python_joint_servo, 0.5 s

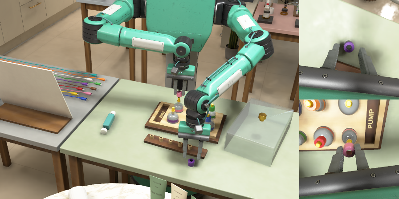R joints 93 11 -94 101 -89 86 -91, 494 63 122, 1 0 -100, 1 -100 0, 23. L joints 93 18 -113 58 96 -64 42, 800 157 45, 21 1 -98, 2 -100 0, 40. Torso joints 602. Base. Camera 1887 216 959, -83 -17 -53, -21 98 1
right.servo_j([1.620, 0.189, -1.647, 1.759, -1.545, 1.498, -1.589])
right.gripper.move(0.023)
left.servo_j([1.626, 0.311, -1.975, 1.012, 1.677, -1.109, 0.728])
left.gripper.move(0.040)
torso.move(0.602)
base.move(0.000, 0.000, 0.000)

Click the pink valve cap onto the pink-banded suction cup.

right.servo_j([1.591, 0.189, -1.672, 1.756, -1.580, 1.473, -1.589])
right.gripper.move(0.010)
left.servo_j([1.591, 0.301, -1.973, 0.987, 1.661, -1.087, 0.724])
